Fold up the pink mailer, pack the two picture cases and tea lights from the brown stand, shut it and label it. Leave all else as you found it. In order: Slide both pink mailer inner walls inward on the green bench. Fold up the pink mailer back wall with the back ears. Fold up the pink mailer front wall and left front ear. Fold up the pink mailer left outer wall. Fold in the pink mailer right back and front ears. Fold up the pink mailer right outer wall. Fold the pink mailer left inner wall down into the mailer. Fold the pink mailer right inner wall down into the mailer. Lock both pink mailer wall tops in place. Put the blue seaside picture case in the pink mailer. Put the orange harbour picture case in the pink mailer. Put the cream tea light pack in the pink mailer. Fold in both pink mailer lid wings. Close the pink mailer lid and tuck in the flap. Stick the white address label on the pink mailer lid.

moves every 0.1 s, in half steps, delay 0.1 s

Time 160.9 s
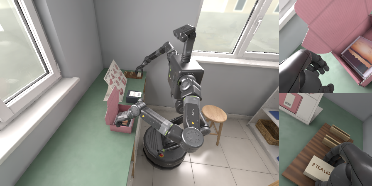C538 R506709627499598481400500505041t515515625i521572626m504571626r487570622l473570609e582612608 L481675394500600500595500468031t515476624i521430626m504430625r488430622l473427609e565632337

Rt500516497i500494498m500500499
Rt501519496i500492498m500497499r500497499
Rt500519496i500489498m500494499r501498499l500499500
Rl500497500
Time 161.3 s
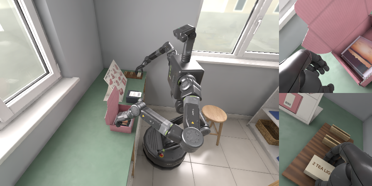C538 R506709627499598481400500505040t516518624i521573625m504572625r487571622l473570609e582612608 L481675394500600500595500468031t515476624i521430626m504430625r488430622l473427609e565632337

Ri500488498
Rl500499500
R498496500i500489498l500499500
R498476500
R498448498
R499420490
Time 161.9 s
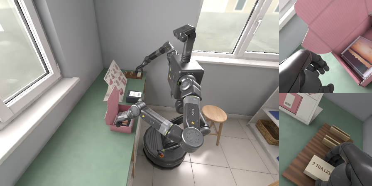C538 R506708627499598481400500505040t516517624i521572626m504571625r488571621l473569609e582612608 L481675394500600500595500468031t515476624i521430626m504430625r488430622l473427609e565632337

R499406476e549466496
R493408455e551464492
R488420432e535462492
R484442412t498518497r500499500l501499500
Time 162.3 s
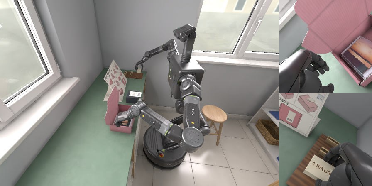C538 R505690622499598481400500505040t516517624i521572626m504571625r488571621l473569610e592604607 L481674394500600500595500468031t515476624i521430626m504430625r488430622l473427609e565632337

R483462401
R482478393498502500500
R482490391
R481496389
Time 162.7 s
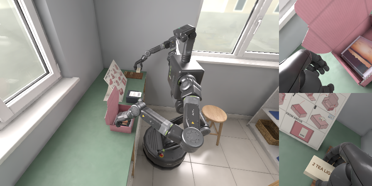C538 R503681605499598481400500505040t515517624i521572626m504571625r488571622l473569610e594596606 L481675394500600500595500468031t515476624i521430626m504430625r488430622l473427609e565632337

R481498389e470496503
R480500391e475522507
R480500391
R482498393
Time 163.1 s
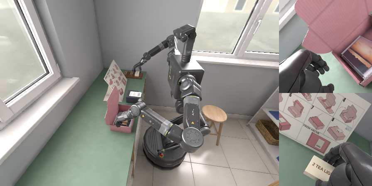C538 R499681579499598481400500505040t515517624i521571626m504571625r488571622l473569610e589595606 L481675394500600500595500468031t515476624i521430626m504430625r488430622l473427609e565631337

R480496395t500519497i500490498m501495499l500500499
R480498393
R482500391500502500500
R482498393
